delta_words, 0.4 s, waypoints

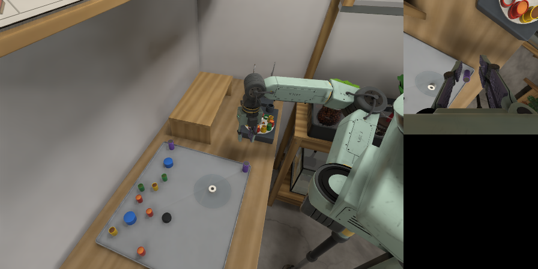R 167 635 613, 0 100 0, 99 0 16, 36. Base. Camera 762, -2 71 70, 100 3 0

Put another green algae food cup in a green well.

R left 144 near 60 tipaway 0
